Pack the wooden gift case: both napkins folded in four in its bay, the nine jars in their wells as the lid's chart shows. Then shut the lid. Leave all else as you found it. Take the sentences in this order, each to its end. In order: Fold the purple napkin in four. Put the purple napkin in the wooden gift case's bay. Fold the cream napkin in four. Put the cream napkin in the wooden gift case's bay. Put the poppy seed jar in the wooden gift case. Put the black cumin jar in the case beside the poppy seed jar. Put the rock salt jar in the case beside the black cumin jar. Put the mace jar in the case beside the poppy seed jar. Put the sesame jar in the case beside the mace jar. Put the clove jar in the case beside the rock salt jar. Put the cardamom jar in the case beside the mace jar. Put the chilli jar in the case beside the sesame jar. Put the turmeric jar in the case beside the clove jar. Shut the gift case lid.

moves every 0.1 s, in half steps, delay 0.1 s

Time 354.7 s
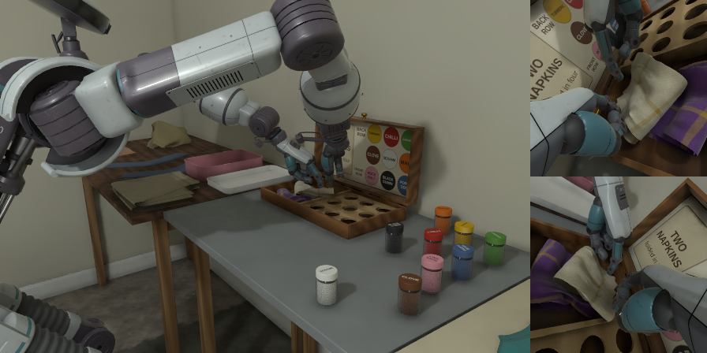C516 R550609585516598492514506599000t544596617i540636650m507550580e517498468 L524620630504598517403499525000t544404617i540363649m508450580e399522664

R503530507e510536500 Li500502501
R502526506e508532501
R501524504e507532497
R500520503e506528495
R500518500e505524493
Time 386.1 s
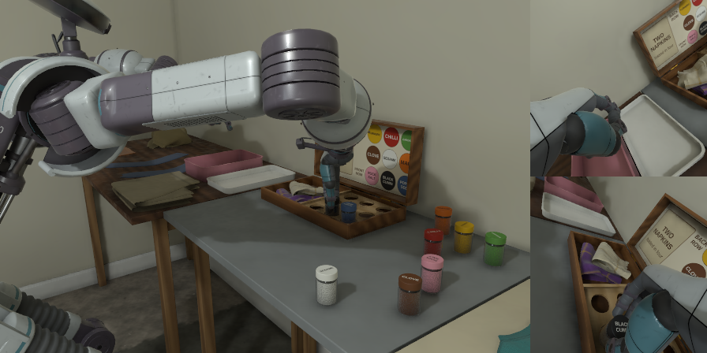C516 R540605553500600502513498599033t521530653i530583655m506585654e510513423 L444574654507600503410507457000t544404617i541364650m508450580e306517673

Rt502514497
Rt502516496i499490497m500494498
Rt502513497i500492498m500495498
Rt500504499i500497499m500498499
Rt500499500i500501500m500501500
hold
Rt500499500i500501500m500501500
Ri500501500m500501500
Rt500497500i500503500m501503500
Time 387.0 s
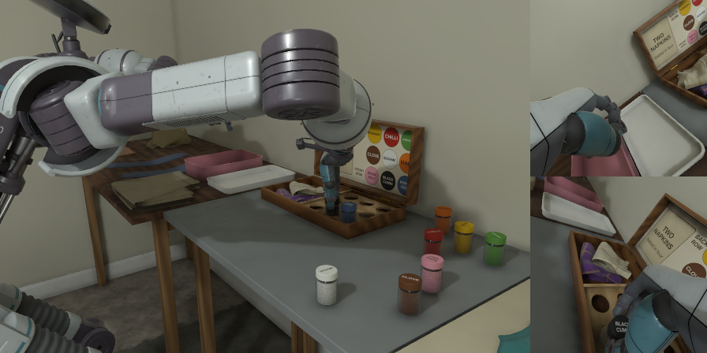C516 R540606553500600502513498599038t521528653i530585654m505587654e510513423 L444574654506600503410507457000t544404617i541364650m508450580e306517673

Rt500493500i500509500m501507500
Rm500507500
hold
Rt501499500
hold
hold
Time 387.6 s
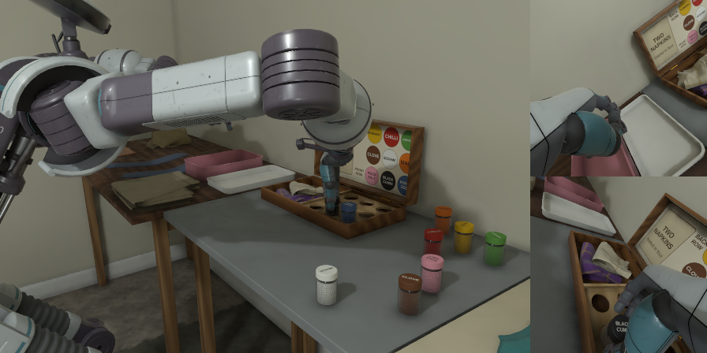C516 R540606553500600502513498599052t521522653i530594655m506595654e510513423 L444574654506600503410507457000t544404617i541364650m508450580e306517673

hold
R500486500
R500470500
R502452496
R502444490t500499500i500501500m500501500
R509452480500502500500
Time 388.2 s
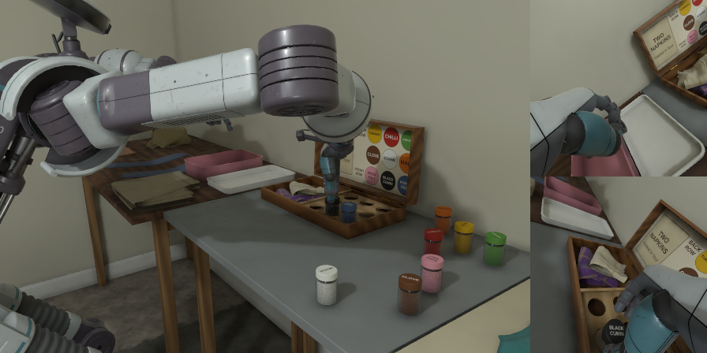C516 R541598552501600502513498599052t521522653i530594655m506595654e509512422 L444574654506600503410507457000t544404617i541364650m508450580e306517673

R514470466500504500500
R518486455500506500500
R520496448500508500500i500501500
R525500441500508500500
R525500436498508501500
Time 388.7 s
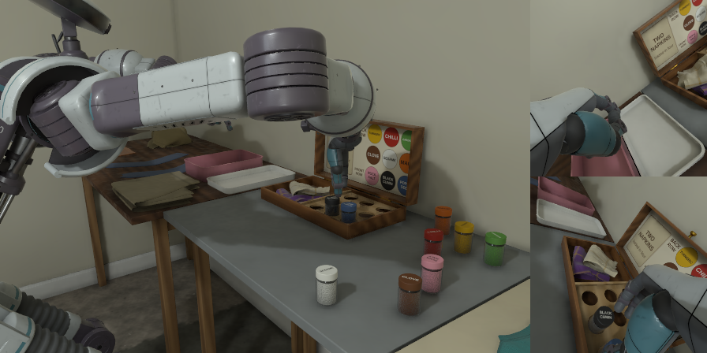C516 R545593540501600502518498598054t521521653i530596655m506595654e502513410 L444574654507600503410507457000t544404617i541364650m508450580e306517673

R527500429498508501500
R529500425500508500500t500499500m500501500e467534447
R532500422500508500500
R533502420500508500500
R533498417500508500500
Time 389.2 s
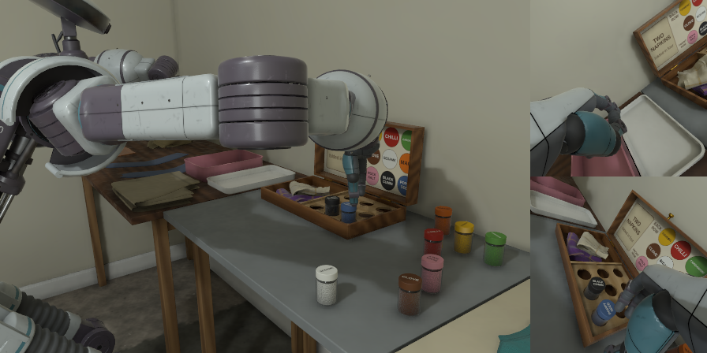C516 R552593522501600502525498597055t521520653i530596655m506596654e495519399 L444574654507600503410507457000t544404617i541364650m508450580e306517673

R533500414498508501500
R533500414498508501500
R534500415499510498500
R534502415499510498500
R534500415498508501500i500501500
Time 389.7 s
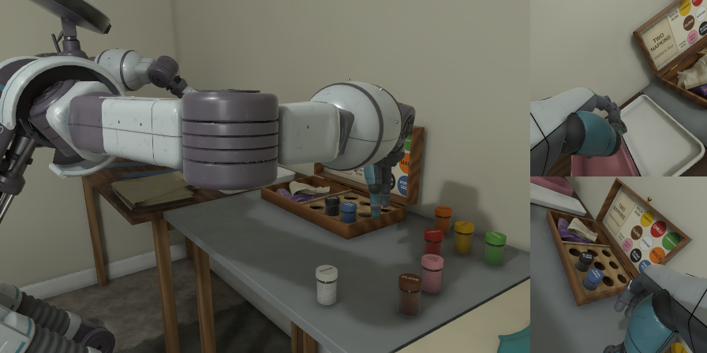C516 R561593500501600503533497594055t521520653i530596655m506596654e485527387 L444574654507600503410507457000t544404617i541364650m508450580e306517673

R531502418498508501500
R531500421499508498500
R529500425499508498500
R529500428498508501500t500499500m500501500
R527502435498508501500
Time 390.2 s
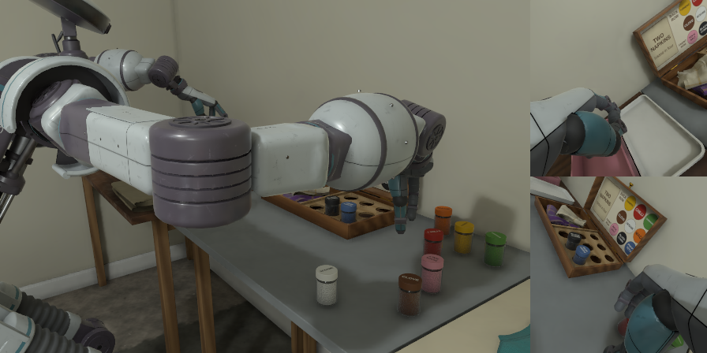C516 R570593477501600502540498592056t521520653i530597654m506597654e476536379 L444574654507600503410507457000t544404617i541364650m508450580e306517673

R525502441500508500500
R521502447499508498500
R518500452499510498500
R515500462499510498500
R512504470500508500500
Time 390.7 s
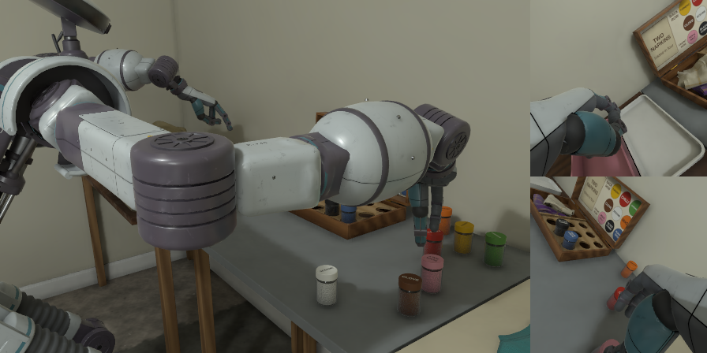C516 R575593464501600502547497588057t521519653i530597654m506597654e472539376 L444574654507600503410507457000t544404617i541364650m508450580e306517673

R509518480e497496497
R506536485
R504550492
R502552496
R500544497
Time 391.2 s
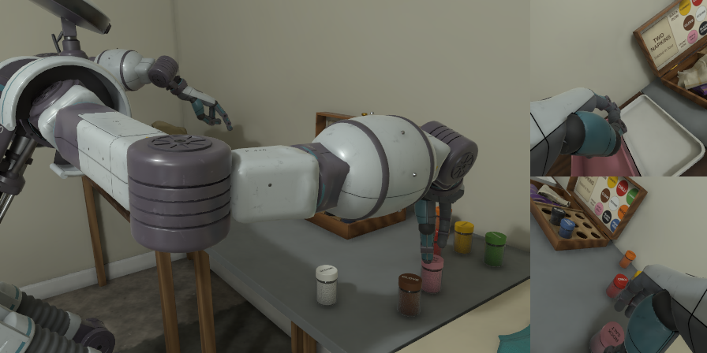C516 R577601460501600502549497587057t521519653i530597654m506597654e471540375 L444574654506600503410507457000t544404617i541364650m508450580e306517673

R500530497
R500516500
hold
R500500500
hold
Rt500502500i500498500m500498500
Rt500505500i500495500m500495500
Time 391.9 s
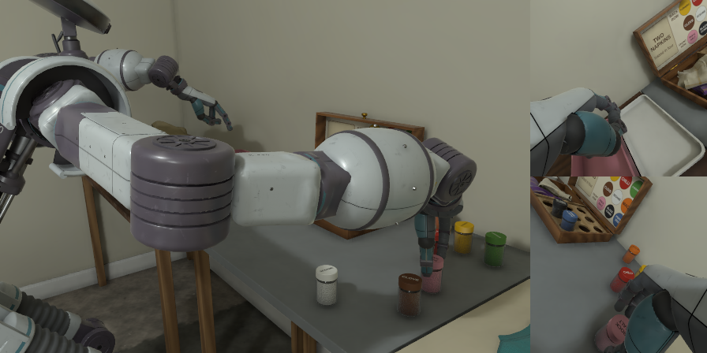C516 R577606460501600502549498587057t521519653i530597654m506597654e471540376 L444574654506600503410507457000t544404617i541364650m508450580e306517673

Rt500508500i500492500m500492500
Rt500510500i500490500m500490500
Rt500510500i500490500m500490500
Ri500495500m500495500
Rt500501499m500499499
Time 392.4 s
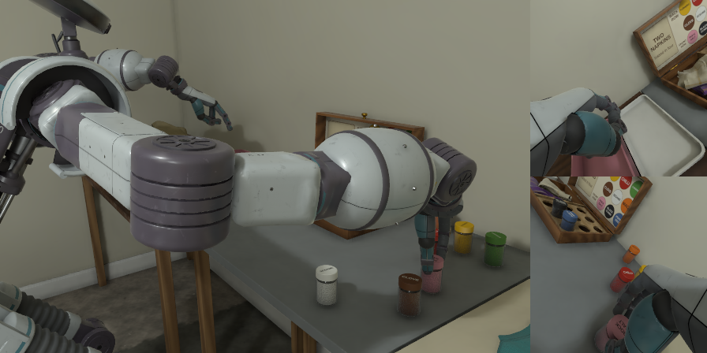C516 R577606460501600502549497587036t521529653i530586655m506586655e471540376 L444574654506600503410507457000t544404617i541364650m508450580e306517673

Rt501513497i499491498m500496498
Rt502524493i499484495m500492497
hold
Rt502517496i500489497m501494498
hold
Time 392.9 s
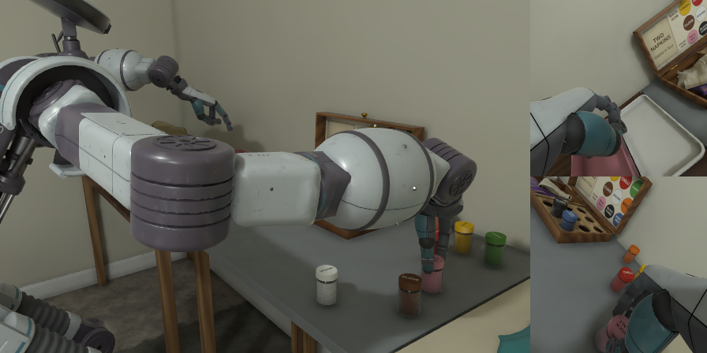C516 R577607460501600502549498587033t521531652i530583654m505585654e471540376 L444574654506600503410507457000t544404617i541364650m508450580e306517673

Rt502516496
Ri499490497
hold
R500498500
R500490500
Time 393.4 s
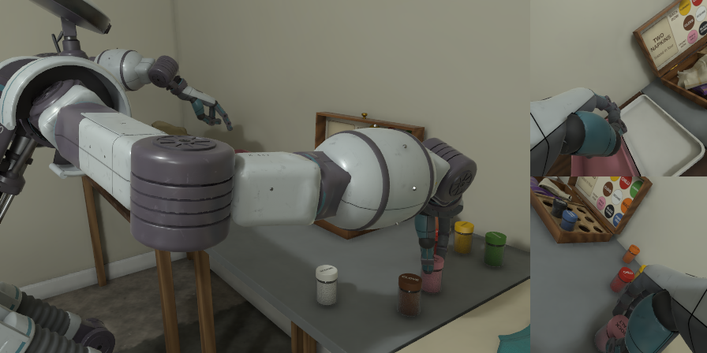C516 R577606460501600502549498587033t521531652i530584654m506585654e471540376 L444574654506600503410507457000t544404617i541364650m508450580e306517673

R498478501
R500458503
R499442506498498501500
R496426511
R494420515500496500500t502519496i500488497
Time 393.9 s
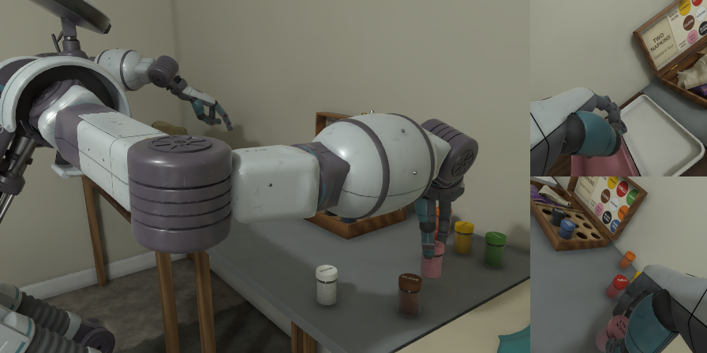C516 R577595461501600502548498588033t521531652i530584654m506585654e471540376 L444574654506600503410507457000t544404617i541364650m508450580e306517673

R494430515t502522494i500486496m500493498
R494450515500496500500t503524493i500484495m500492497
R492474519i499485496
R490492526500494500500t503525493i499483495m500490497
R486500534500494500500
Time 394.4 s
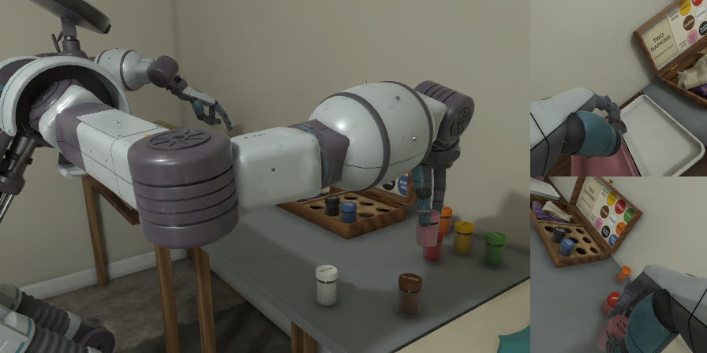C516 R575583465501600502546498589032t521531652i530584654m506585654e472539376 L444574654506600503410507457000t544404617i541364650m508450580e306517673

R483500542500494500500
R478500549500494500500
R476500556501494502500t502524494i499484496m501491498
R475500561501494502500t502521495i499486496m501492498
R472500567500494500500t501516497i500489498m501494499
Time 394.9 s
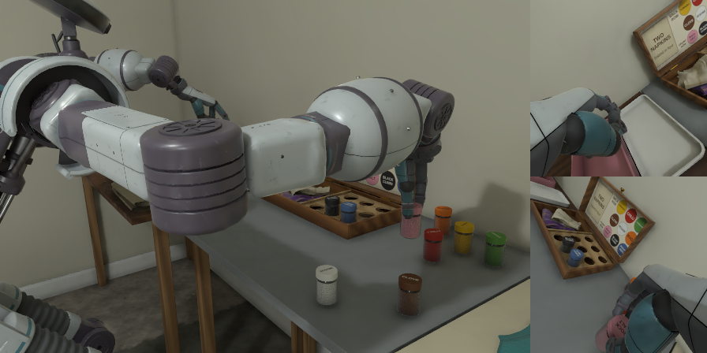C516 R569583479501600502540498592033t521531653i530583654m505585654e476535379 L444574654506600503410507457000t544404617i541364650m508450580e306517673

R470500574500494500500t501515497
R468500578500494500500i500490498
R466500582500492500500m500494498
R464502583t501513497i499492498m500495498e531474526
R463500584503494500500t501512497e533478528
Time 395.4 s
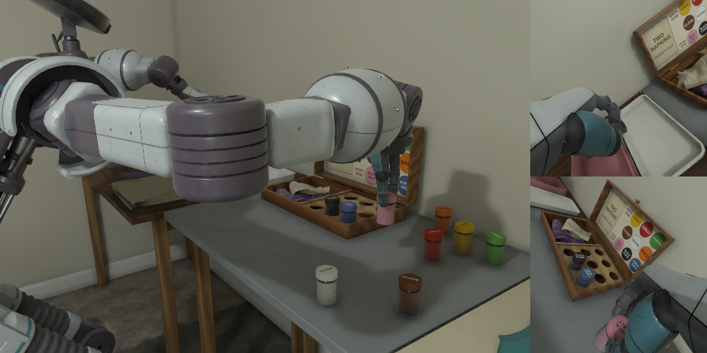C516 R560584500501600501535499594033t521530653i530583655m506585655e484528385 L444574654506600503410507457000t544404617i541364650m508450580e306517673

R464500586503494500500t501514497
R464498589503492500500t502516496i500490497m500494498
R461500588500494500500t502519496i500488497
R462500587500494500500m501493498
R462500587500494500500t502520495
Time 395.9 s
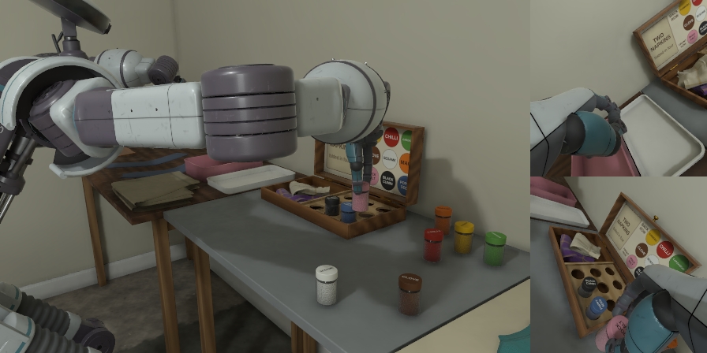C516 R551584523501600501529498596033t521530653i531583655m505585654e493519396 L444574654506600503410507457000t544404617i541364650m508450580e306517673

R464502586503494500500t502519496e536472551
R466500582503494500500e534474552
R468500578500494500500e534476555
R468498575500494500500t502517496i499489497e531472554
R468500572500494500500t501511498i499493498m500495499
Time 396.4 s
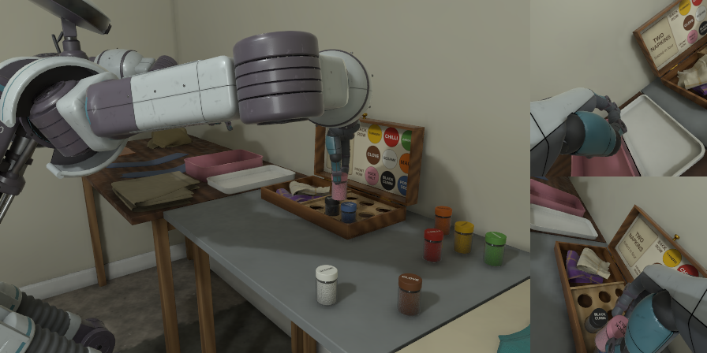C516 R542584542500600501524499597033t521530653i531583655m506585655e501513408 L444574654506600503410507457000t544404617i541364650m508450580e306517673

R472500567502494499500
R475502561502494499500m500496499
R477502554503494500500
R481500546501494502500
R483500539500494500500
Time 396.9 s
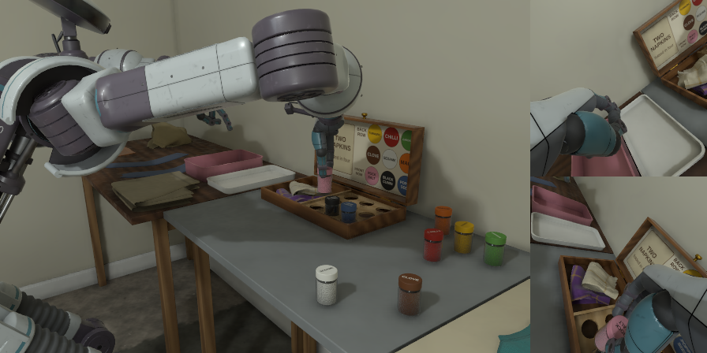C516 R535584559500600502519498598034t521530653i530583655m506585655e508506422 L444574654506600503410507457000t544404617i541364650m508450580e306517673

R487500531500492500500
R489500524
R493508516502496499500
R496518511
R496532508500498500500e508514509
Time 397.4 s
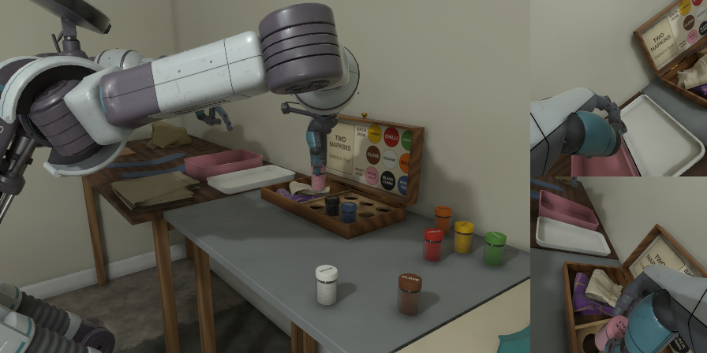C516 R532586566501600502514498599034t521530653i530583655m506585655e511504430 L444574654506600503410507457000t544404617i541364650m508450580e306517673

R496540508
R497544505
R498536504
R498528501500498500500
R500520500
